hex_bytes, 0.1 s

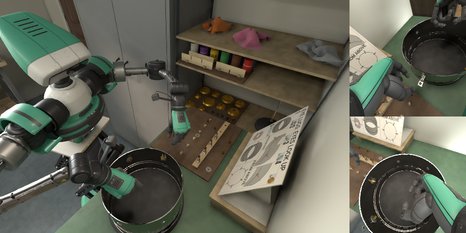R -160 631 361, -2 80 59, 83 34 -44, 16, tips 17 26 107, 17 69 108, 7 43 74, -10 40 66, -21 39 60. L -13 631 540, -28 96 2, -37 -13 92, 15, tips 15 -26 124, 15 -68 125, 6 -44 74, -10 -40 66, -22 -39 59. Base. Camera 833, 0 68 73, 100 0 0

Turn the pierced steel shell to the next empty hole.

7A17D97DF7D47256D7D558008008008008008008008008008008008008008008008127B87EB82273E90AD9C800800800800800800800800800800800800800800800800800800
